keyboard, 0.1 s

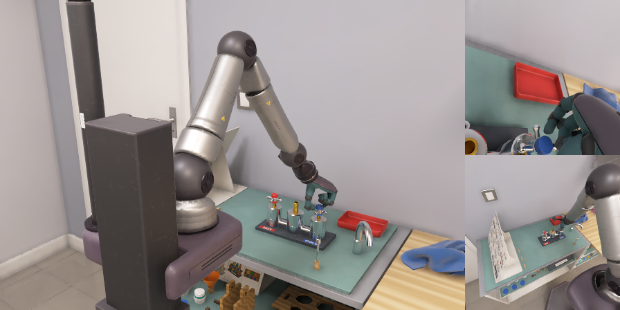R 270 599 1244, 0 100 0, 91 0 42, 17, tips 17 25 106, 17 69 107, 7 44 67, -10 42 59, -22 41 53. Base. Camera 724, 0 32 95, 100 1 0

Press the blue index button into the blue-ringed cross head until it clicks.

> x1 middle 0 0 2 ring 0 1 0 little -1 1 0
